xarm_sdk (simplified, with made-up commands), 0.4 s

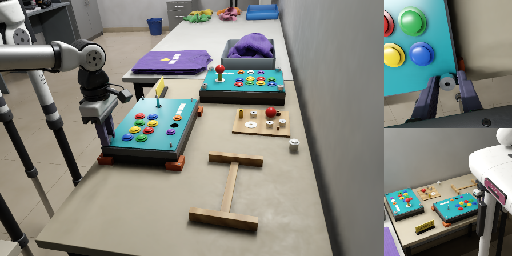R 543 -43 72, -1 -1 -100, 19 -98 1, 28. Base. Camera 1004 -554 480, -33 78 -52, 93 35 -7
arm.set_servo_cartesian([542.8, -42.6, 71.6, 179.5, 0.4, 11.2])
arm.set_gripper_position(219)
base.move(0.0, 0.0, 0.0)

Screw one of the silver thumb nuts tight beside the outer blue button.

arm.set_servo_cartesian([543.2, -42.2, 71.7, 179.8, 1.0, 62.8])
base.move(-0.1, 0.0, 0.0)
